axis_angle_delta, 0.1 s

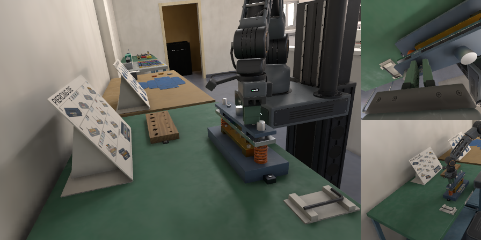R 322 337 145, 0 0 -100, -29 -96 0, 12. Base. Camera 592 870 371, -14 -93 -34, -98 19 -11

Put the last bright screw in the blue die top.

position: -0.2 -0.2 0.1; rotation: 0.00 0.00 -1.00 29.0; gripper: 0.0
base: 0.0 0.0 0.0
